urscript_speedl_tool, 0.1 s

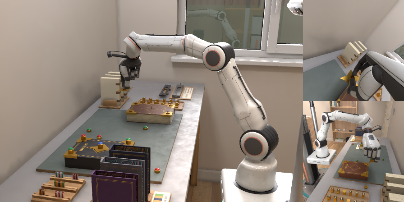R -131 468 1706, -3 100 5, -21 -5 98, 3, tips 25 48 156, 26 80 158, 9 64 89, -14 60 80, -31 59 73. Base. Camera 1423, 0 30 95, 100 -1 0

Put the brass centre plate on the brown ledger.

speedl(in_tool([-0.200, -0.071, -0.085, 0.01, -0.05, 1.00]), a=5)
rq_move(254)
set_thumb([0.000, 0.000, 0.000])
set_index([0.000, 0.000, 0.000])
set_middle([0.000, 0.000, 0.000])
set_ring([0.000, 0.000, 0.000])
set_little([0.000, 0.000, 0.000])
set_base([0.000, 0.000, 0.00])
